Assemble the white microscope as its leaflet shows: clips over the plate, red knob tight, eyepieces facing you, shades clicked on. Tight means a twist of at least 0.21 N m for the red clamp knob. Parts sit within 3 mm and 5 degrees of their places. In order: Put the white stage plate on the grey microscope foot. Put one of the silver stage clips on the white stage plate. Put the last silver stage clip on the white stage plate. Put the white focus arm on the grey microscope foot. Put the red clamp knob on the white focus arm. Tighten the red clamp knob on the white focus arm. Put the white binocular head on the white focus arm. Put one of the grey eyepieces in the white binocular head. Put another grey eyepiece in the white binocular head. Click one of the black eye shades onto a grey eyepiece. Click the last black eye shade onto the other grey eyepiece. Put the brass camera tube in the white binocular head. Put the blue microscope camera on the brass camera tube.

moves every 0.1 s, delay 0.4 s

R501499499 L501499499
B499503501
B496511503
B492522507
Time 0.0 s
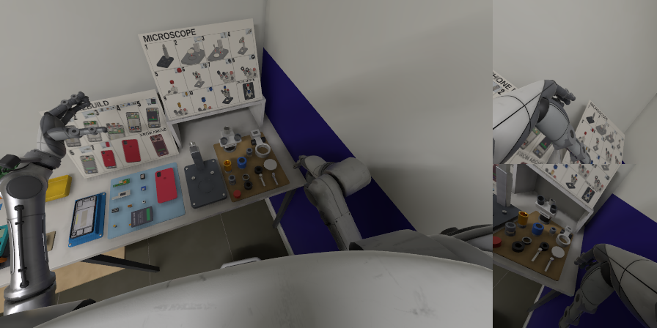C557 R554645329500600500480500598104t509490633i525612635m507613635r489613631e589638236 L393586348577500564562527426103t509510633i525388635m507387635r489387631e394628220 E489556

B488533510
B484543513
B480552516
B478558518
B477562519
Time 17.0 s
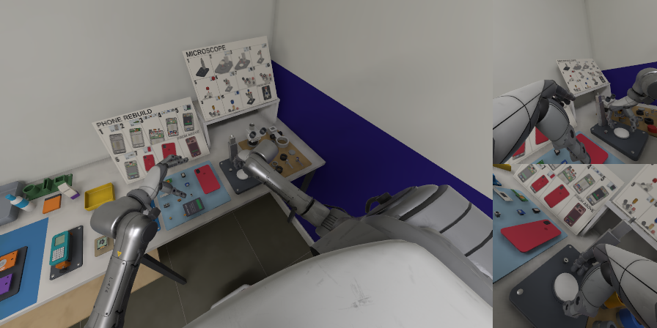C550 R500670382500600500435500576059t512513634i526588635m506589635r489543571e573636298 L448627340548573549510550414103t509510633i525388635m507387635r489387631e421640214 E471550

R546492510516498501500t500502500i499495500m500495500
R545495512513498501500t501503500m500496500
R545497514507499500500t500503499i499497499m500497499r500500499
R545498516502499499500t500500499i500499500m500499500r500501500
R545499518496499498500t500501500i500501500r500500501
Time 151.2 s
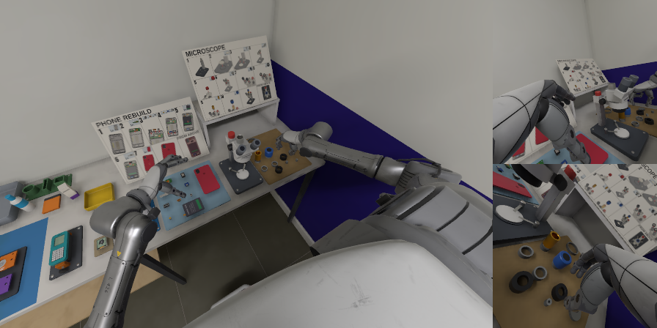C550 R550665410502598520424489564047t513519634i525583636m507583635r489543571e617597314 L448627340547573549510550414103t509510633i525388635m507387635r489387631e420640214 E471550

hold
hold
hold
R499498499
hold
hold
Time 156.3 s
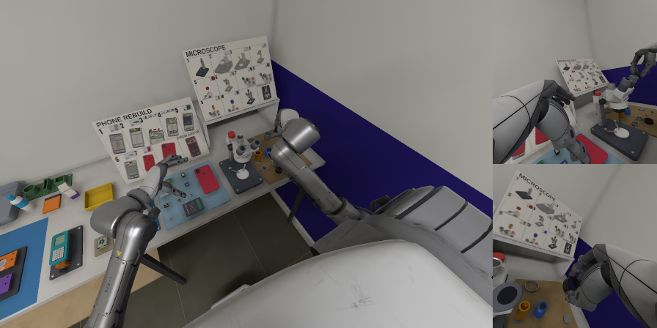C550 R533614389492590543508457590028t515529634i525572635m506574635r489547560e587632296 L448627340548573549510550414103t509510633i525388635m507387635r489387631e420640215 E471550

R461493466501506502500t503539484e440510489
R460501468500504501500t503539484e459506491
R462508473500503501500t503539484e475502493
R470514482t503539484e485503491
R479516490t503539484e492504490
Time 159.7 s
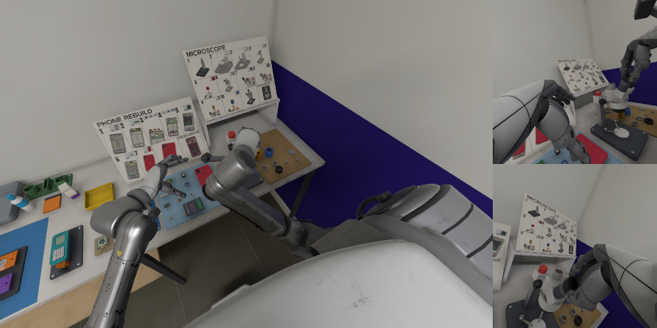C550 R499612363493586550533455583028t515529634i525572635m506574635r489547560e551641290 L448627340548573549510551414103t509510633i525388635m507387635r489387631e421640215 E471550

R500501501t501539484
R500503502t501539484
R500504502t501539484
R500506503t501539484
R500507504t501539484
R500509505t501539484
Rt501539484
R501508505t505539483
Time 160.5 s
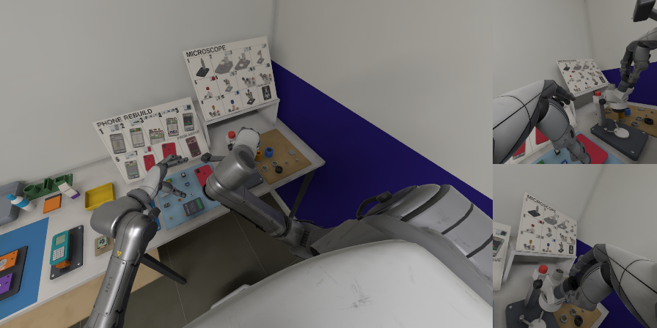C550 R499613364493586550533454583028t515529634i525572635m506574635r489547560e551641290 L448627341548573549510551414103t509510633i525388635m507387635r489387631e421640215 E471550

Rt505539483
Rt505539483
Rt505539483
R501507504t505539484
R502506503t505539484
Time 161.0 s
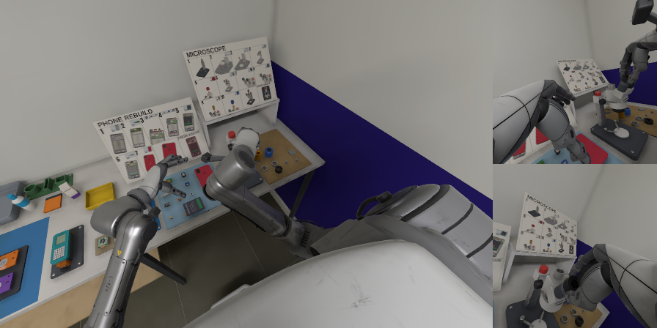C550 R498613365493586551533454583028t515529634i525572635m506574635r489547560e551641291 L448627341548573549510551414103t509510633i525388635m507387635r489387631e420640216 E471550

R502505503t502521494i499490497m500490497
R502504502t500500499i500499500m500499500
R502503502t500499500i500501500m500501500
hold
R502502501500500500500t500501500i500501500m500501500
Rt500501500i500501500
R502499498t500498500i500505500m500505500
Rt499494500i500507500m500508500r500498505
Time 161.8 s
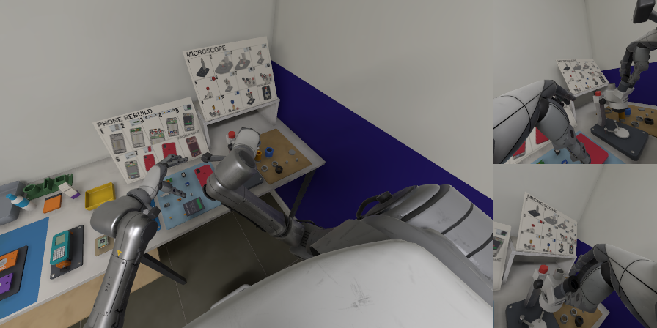C550 R499613365493586550533455583031t515526633i526573635m506575635r489547560e551641290 L448627341548573549510551414103t509510633i525388635m507387635r489387631e421640216 E471550

Rt499493500m500506500r500497507
Rt499496500i500504500m500502500r500497507
Rt500500501r500499506
R501497497t500501500r500500504
R502492495r500500503
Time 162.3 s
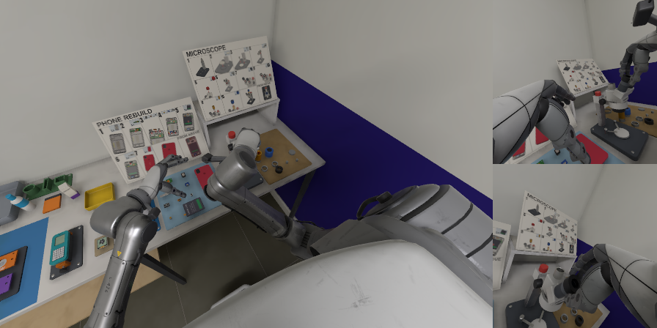C550 R499614364493586550533455583039t514523634i526577635m506579635r489546561e552641289 L448627340548573549510551414103t509510633i525388635m507387635r489387631e421640215 E471550

R505486491t500499500i500501500m500501501e498498505
R509481485t500499500e497498506
R516487480499501500500i500501500e502501498
R524502476497501501500e512505484
R529519479495502501500e525507472
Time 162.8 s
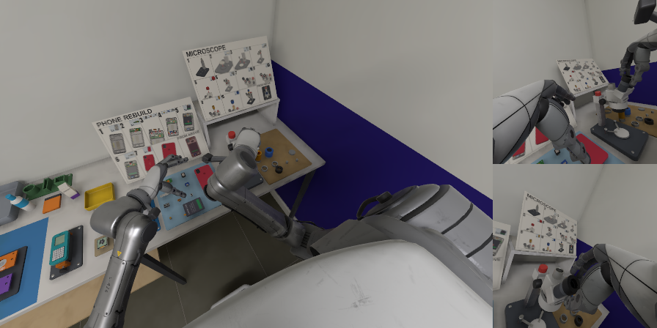C550 R499613364493586550533455583045t514520634i526581635m506581635r489544571e551641289 L448627340548573549510551414103t509510633i525388635m507387635r489387631e421640215 E471550

R531531486494503500500e532506467
R531538495493504500500e534503468
R529542503493504501500e533500472
R528542509493504501500e529498478
R526541515493504501500e524497485
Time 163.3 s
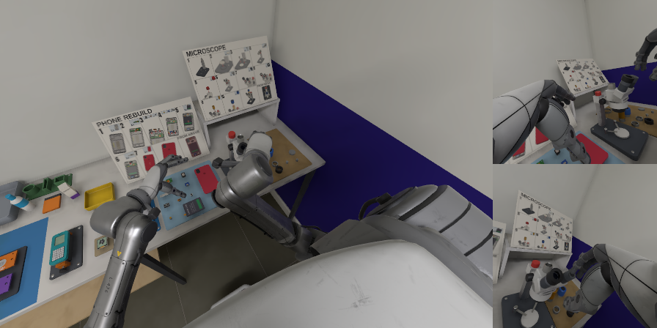C550 R509611354493588547534458584047t513519634i526582635m506583636r489543571e557642284 L448627340548573549510550414103t509510633i525388635m507387635r489387631e421640215 E471550

R525539520493504501500e519497492
R524538524493504501500e515497499
R523536527494504501500e511497506
R521534531494504501500e507497512
R520532534494504501500e503497518
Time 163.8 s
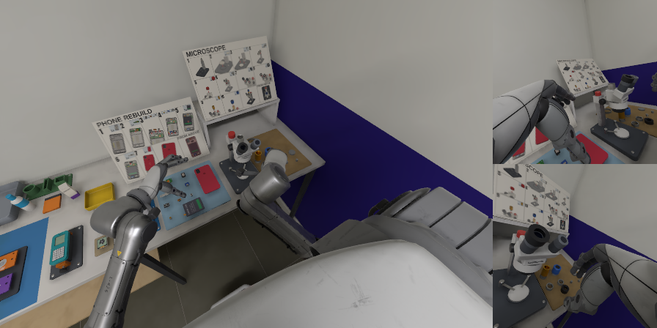C550 R523633357495593536541469586047t513519634i526582635m506583636r489543571e572643271 L448627341548573549510550414103t509510633i525388635m507387635r489387631e420640215 E471550

R519530536493504501500e501496523
R517528537494503500500
R515526538495503500500
R513523534496502501500
R509519527498502501500
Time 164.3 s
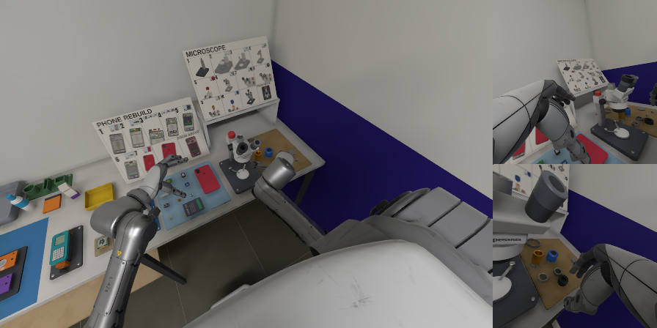C550 R534651369495597525546480586047t513519634i526582635m506583636r489543571e578641274 L448627341548573549510550414103t509510633i525388635m507387635r489387631e420640215 E471550

R505513518500501500500
R501508508
R500503502
R499500500
hold
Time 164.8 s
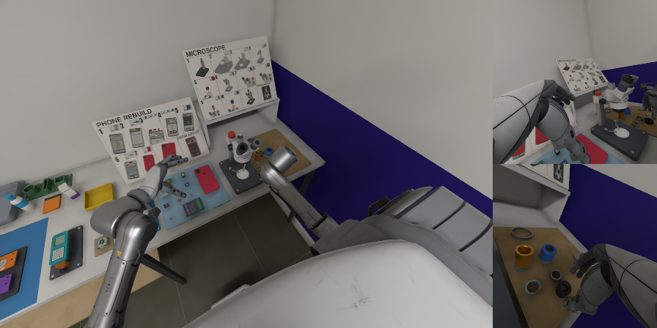C550 R542666388495599514551490585047t513519634i526582635m506583636r489543571e577639285 L448627340547573549510550414103t509510633i525388635m507387635r489387631e421640214 E471550

hold
hold
hold
hold
R499498499
hold
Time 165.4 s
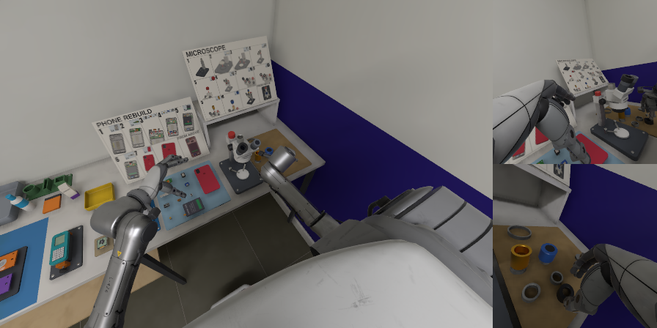C550 R543669391495599515552490585047t513519634i526582635m506583636r489543571e576639287 L448627340548573549510550414103t509510633i525388635m507387635r489387631e421640214 E471550

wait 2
R500504498
R500509498
R499512498
R499513498t500502500i500498500m500497499
R500513498t501505500i500495500m500494499e501500500
R500511499
Rt501504500i500495500m500496500
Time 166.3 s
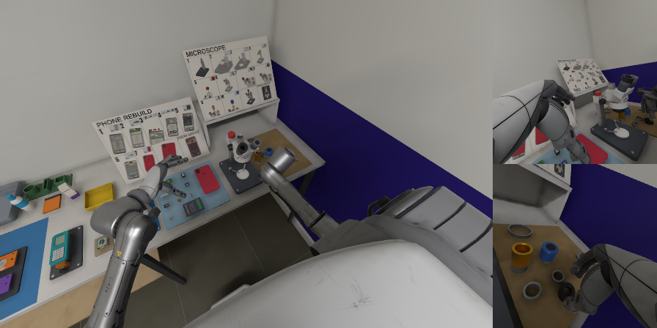C550 R543670391495599515552490585047t513519634i526582635m506583636r489543571e576639286 L448627340548573549510550414103t509510633i525388635m507387635r489387631e421640215 E471550

R500501499t501504500i500495500m500496500
Ri500495500m500496500
Rt501504500i500495500m500496500
Rt500499500i500498500m500501500
Rt501514497i499494498m500494498r500500499
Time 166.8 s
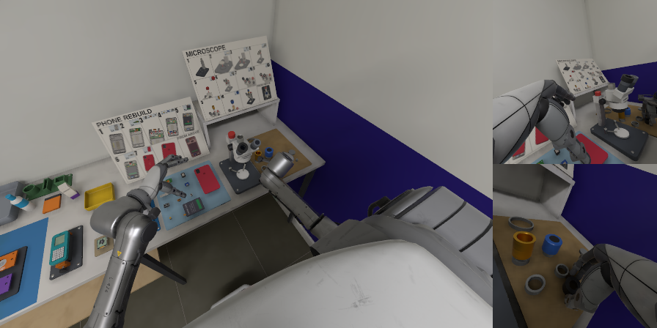C550 R542677391495599515552490585038t514523634i526578635m506577635r489543571e576639285 L448627340548573549510550414103t509510633i525388635m507387635r489387631e420640215 E471550

Rt503530491i498487496m500487495r500500497
Rt505541484i497481494m500482493
Rt504538485i498481494r500500497
Rt504538484i498480493m499480492r500500497
Rt503531489i498483495m499483494r500500497
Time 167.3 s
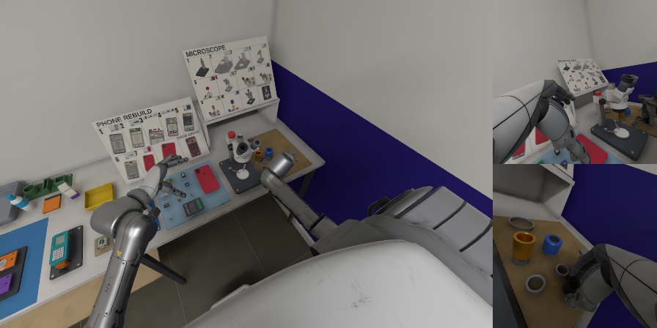C550 R542677391495599515552490585032t514525634i526573635m506574635r489543571e576639285 L448627340548573549510550414103t509510633i525388635m507387635r489387631e420640215 E471550

Rt502527491i497486496m499485495r500500497
R500498499t502527491r500501497
R500494498t502527491r500501497
R500489497t502527491r500501497
R501481491501500500500t502527491
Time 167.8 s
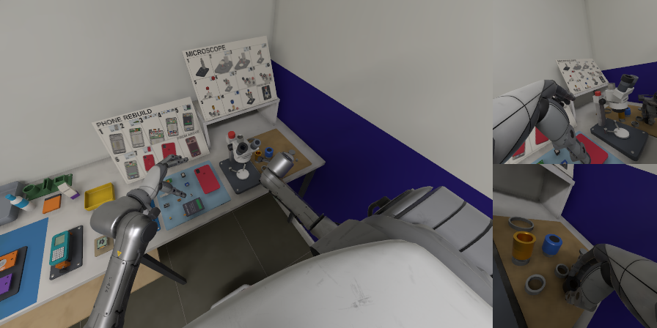C550 R542677391495599515552490585028t515528634i527572635m507573635r489543566e576639285 L448627340548573549510550414103t509510633i525388635m507387635r489387631e420640215 E471550

R501474484502500501500t502527491r500501498
R500466476505500503500t503529490i498484495m499484494
R499462471507501504500t503533488i498483495m499483493r499502499e508502477
R497459469508501505500t504537486i497481494m499481492e507502476
R494458471509501505500t504538484i497480493m499480491e503502478
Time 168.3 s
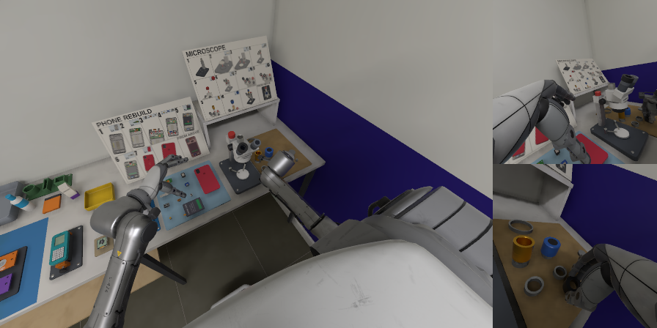C550 R543673390495599516552489585028t515528634i526572635m507573635r489545562e577639284 L448627340548573549510550414103t509510633i525388635m507387635r489387631e421640214 E471550

R491458474509501505500t504538484e498503482
R488457476509501505500t504538484m500480492e494503486
R485457478509501505500t504538484e490504491
R482456481509501505500t504538484e486504497
R480456484509501505500t504538484e482504504
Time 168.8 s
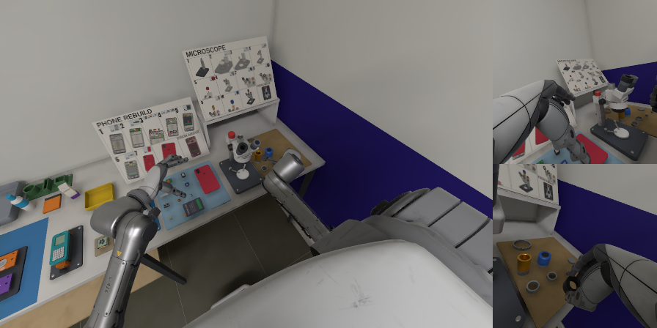C550 R541653377488595528553483583028t515528634i525572635m506573635r488547560e580640273 L448627340548573549510550414103t509510633i525388635m507387635r489387631e420640215 E471550

R478457488509501505500t504538484e478504509
R475458491508501505500t504538484e474504515
R472459495508501505500t504538484e473502523
R470462499507500504500t504538484e478499533
R470468503506500504500t504538484e482497537
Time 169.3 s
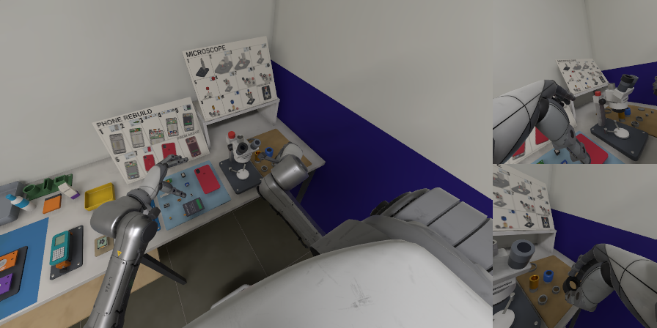C550 R534631367480588543557474578028t515528634i526572635m507573635r488547560e575642269 L448627341548573549510551414103t509510633i525388635m507387635r489387631e420640215 E471550

R475480507504500503500t504538484e483496530
R480492509502500501500t504538484e485497518
R488499507t504538484e491499508
R495501503501500501500t502531489i498484495m499483493e497500502
Rt502527491i498486496m499485494
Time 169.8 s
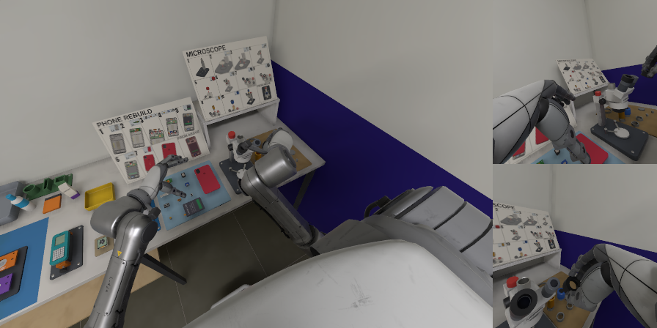C550 R519611366474580555560469573028t515528634i526572635m507573635r488547560e564642281 L448627341548573549510550414103t509510633i525388635m507387635r489387631e421640215 E471550

Rt502527491
Rt502527491
R500500499t502527491
Rt502528491
Rt502528491
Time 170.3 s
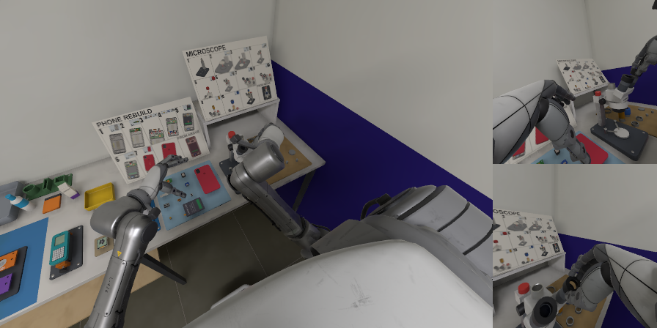C550 R514609369473578557561468573028t515528634i526572635m507573635r488547560e560642286 L448627340548573549510550414103t509510633i525388635m507387635r489387631e421640215 E471550

Rt502528491
Rt502528491
R501499499t502528491
Rt502528491
Rt502528491m500486495
Rt502528491
Rt502528491
Rt502528491
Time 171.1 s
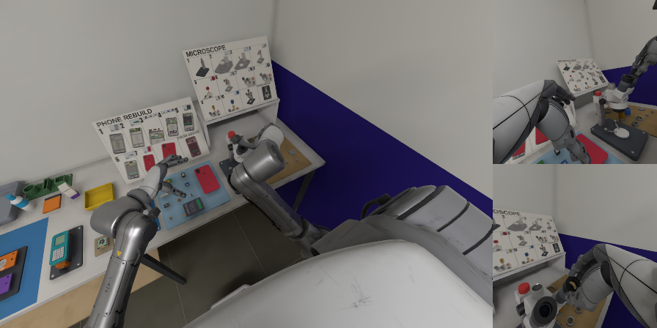C550 R514610369473578557561468573028t515528634i526572635m507573635r488547560e560642285 L448627340548573549510550414103t509510633i525388635m507387635r489387631e421640215 E471550

R500500499t502528491
R500502500t502528491
R500503501t502528491
R500503501t502528491
R499502501t502528491
R499503501t502528491
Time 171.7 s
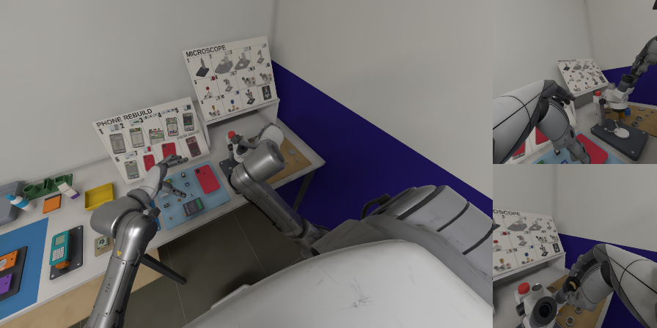C550 R514610369473578557561468573028t515528634i526572635m507573635r488547560e560642285 L448627340548573549510550414103t509510633i525388635m507387635r489387631e421640215 E471550

R499503501t502528491
R499503501t502528491
R499502500t502528491
Rt502528491
Rt503532488i497484495m499484493
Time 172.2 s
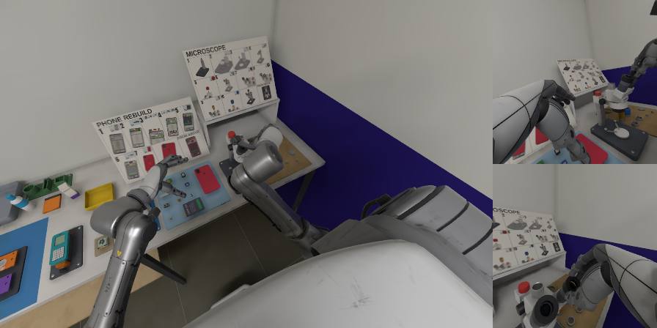C550 R513612370473578557561468573028t515528634i526572635m507573635r488547560e560642285 L448627340548573549510550414103t509510633i525388635m507387635r489387631e421640215 E471550

R500500500t503535486i497482494m499482492
Rt504539484i497481494m498480492
R500501500t504539484
R499503501t504538484m499480492
R499504501t504538484i497480493
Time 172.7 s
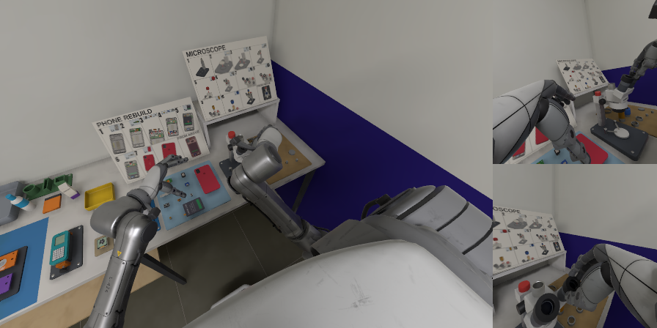C550 R513613371473578557561468573028t515528634i526572635m507573635r488547560e560642284 L448627341548573549510551414103t509510633i525388635m507387635r489387631e421640215 E471550

R498505502t503538484
R498507503t503537485
R497508504t503537485
R497509504t503537484
Rt504538484m499480492
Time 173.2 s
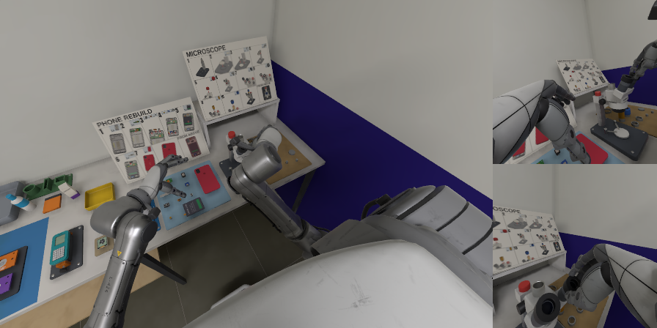C550 R513613371473578557561468572028t515529634i526572635m506573635r488547560e560642284 L448627341548573549510551414103t509510633i525388635m507387635r489387631e421640215 E471550

Rt504538484
Rt504537484
Rt504537485
R499507503t504537485
R499505502t504537485
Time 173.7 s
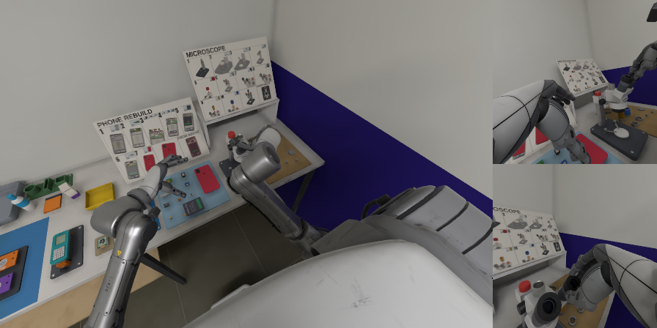C550 R512614372473577557561468572028t515529633i526572635m507574635r488547560e560642285 L448627341548573549510551414103t509510633i525388635m507387635r489387631e420640216 E471550

R499504501t502520494i499489497m500489496
R499503501t500501500i500499500m500499500
R500502500t500499500i500501500m500501500
hold
Rt500500499i499501500
Rm500501500
Rt499496500i500505500m500504500
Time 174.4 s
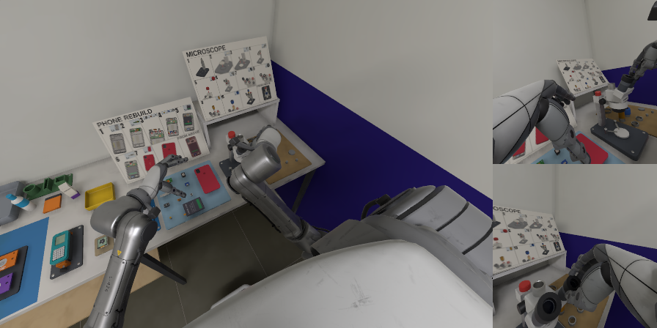C550 R512613372473578557561468572029t515529633i526573635m506575635r488547560e560642284 L448627341548573549510551414103t509510633i525388635m507387635r489387631e420640216 E471550

Rt499492501i500508500m500508500r500498505
Rt499492501r500499505
Rt499496501i500502500m501502500r501499506
Rm501498500r501499506
R501497498t500501500
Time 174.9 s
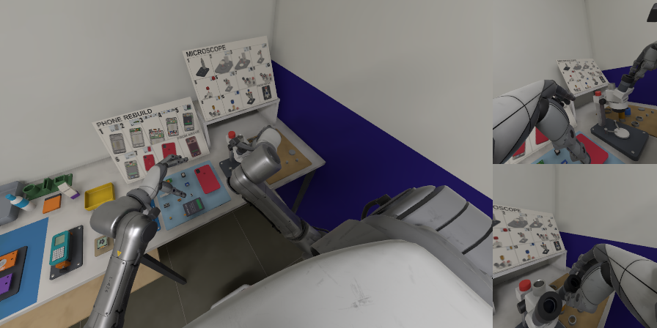C550 R512614371473578557561468573034t515526633i526576636m506577635r488547560e560642283 L448627340548573549510550414103t509510633i525388635m507387635r489387631e421640215 E471550

R502493496m500499500r500499504
R505489493r500499502e502498505
R510487490500499499500
R517495490500497497500
R525508494500493495500
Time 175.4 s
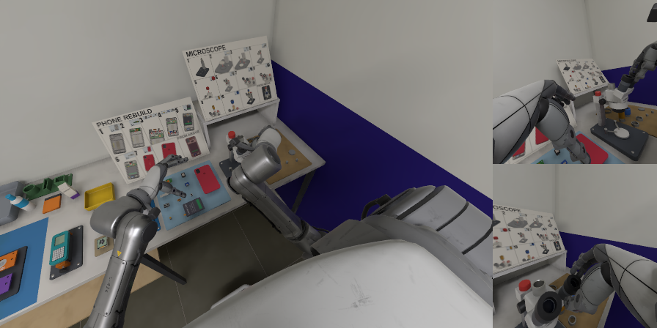C550 R512614371473578557561468573046t513519634i526582636m507581635r489544569e560642283 L448627340548573549510550414103t509510633i525388635m507387635r489387631e421640215 E471550

R527518501500488493500
R524523507501485491500
R517524512501484490500e557484493
R511523516501483489500
R506521518500483489500
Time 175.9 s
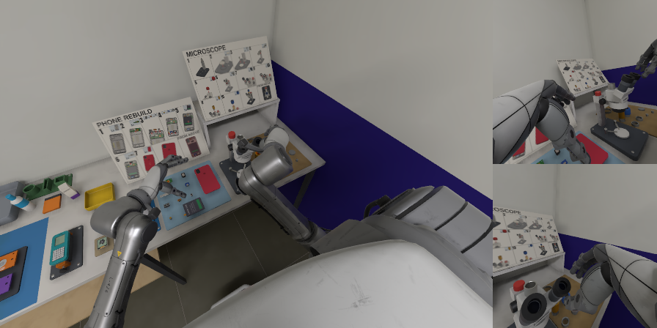C550 R519612368474579555556466575045t514520634i526581636m507581635r489543571e568642282 L448627340548573549510550414103t509510633i525388635m507387635r489387631e421640215 E471550

R503519518500483489500
R501517518501483490500
R499515518501482490500
R497514518501482490500
R496513518501483490500e524474527
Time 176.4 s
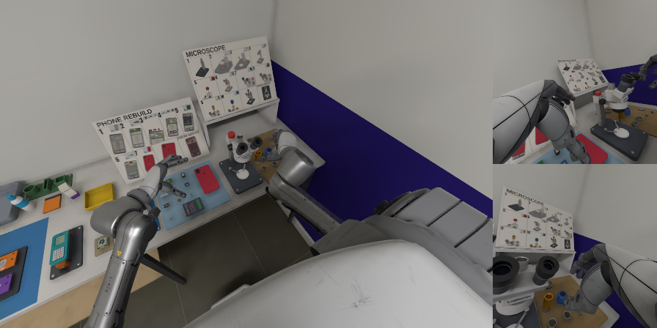C550 R527624375474584548526458587045t514520634i526581636m507581635r489543571e594634280 L448627341548573549510550414103t509510633i525388635m507387635r489387631e420640215 E471550

R495513518501483490500e521473528
R494512517500483489500
R494511516500482489500
R493511515500482489500
R493510515501483490500
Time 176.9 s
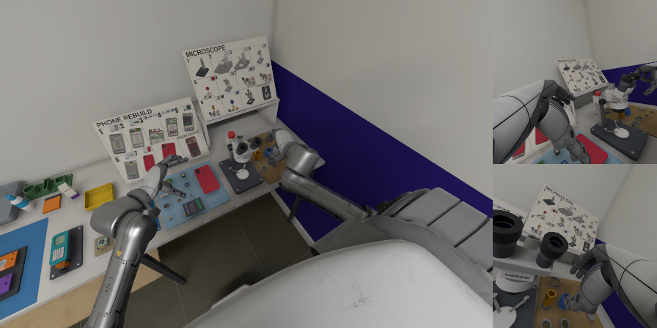C550 R526632383476588542493456589045t514520634i526581636m507581635r489543571e609622289 L448627340547573549510550414103t509510633i525388635m507387635r489387631e420640215 E471550

R493509514501483490500
R493510513500483490500
R493510513500483489500
R493510513500483489500
R493510512500482489500
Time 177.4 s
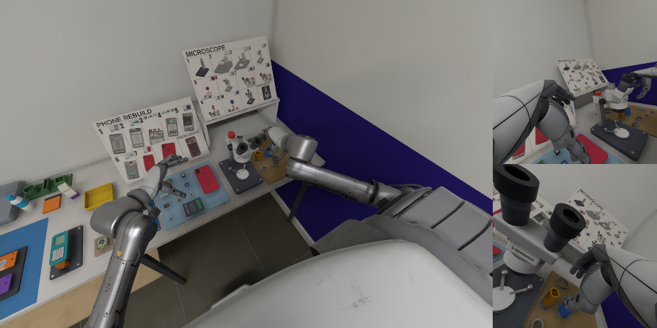C550 R523639392482592536458460582045t514520634i526581636m507581635r489543571e616608304 L448627340547573549510550414103t509510633i525388635m507387635r489387631e420640214 E471550

R493510511500482490500
R493510510500483490500
R493511509500483490500
R493514509500484490500
R494516508500486491500
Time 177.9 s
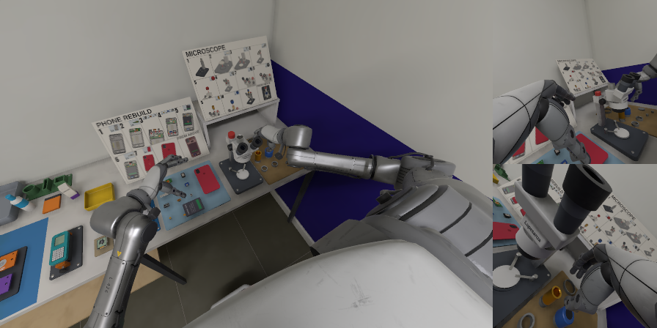C550 R520646399491594532427472562045t514520634i526581636m507581635r489543571e616593320 L448627340547573549510550414103t509510633i525388635m507387635r489387631e420640214 E471550

R496517506501489493500
R497515503500493496500
R498510500500497498500
R499504499
hold
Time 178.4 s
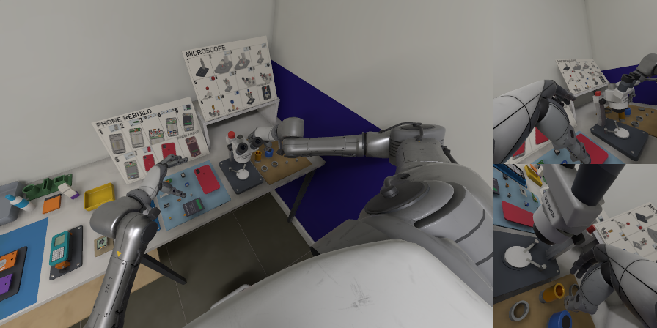C550 R517654405498595531408486538045t514520634i526581636m507581635r489543571e609580334 L448627340547573549510550414103t509510633i525388635m507387635r489387631e420640214 E471550

hold
hold
hold
hold
R499499499
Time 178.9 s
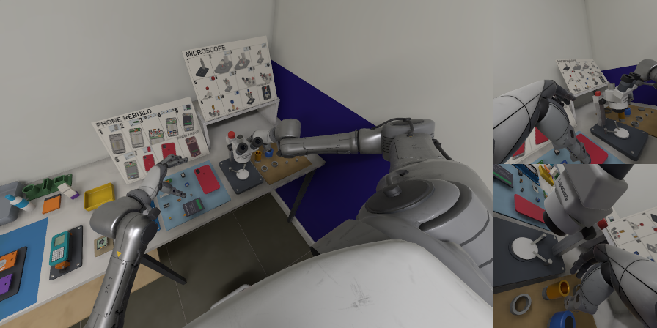C550 R516659406500595531406490532045t514520634i526581636m507581635r489543571e606579336 L448627340547573549510550414103t509510633i525388635m507387635r489387631e420640214 E471550

hold
R499498498
R499498498
hold
R499500499
R500504498
R500509498t500501500i500497500m500498500
R500513498t501504500i500494500m500495500
R500515499i500494500
R500514498t501504500i500494500m500495500
